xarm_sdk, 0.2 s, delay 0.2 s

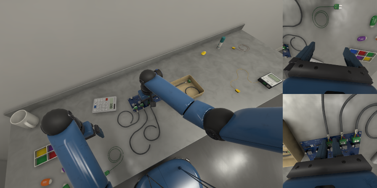R 552 -70 874, 0 0 -100, 1 100 0, 20. L 450 262 983, 0 0 -100, 0 100 0, 94. Base. Camera 233 92 1532, 50 -20 -84, -44 -90 -5
right.set_servo_cartesian([552.5, -70.1, 874.2, 179.9, 0.1, 179.4])
right.set_gripper_position(180)
left.set_servo_cartesian([450.3, 262.3, 982.5, -180.0, 0.0, -180.0])
left.set_gripper_position(850)
base.move(0.0, 0.0, 0.0)

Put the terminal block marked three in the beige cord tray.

right.set_servo_cartesian([552.9, -71.4, 884.8, 180.1, 0.1, 179.3])
right.set_gripper_position(4)
left.set_servo_cartesian([450.3, 262.2, 982.5, -180.0, 0.0, -180.0])
base.move(0.1, 0.0, 0.0)
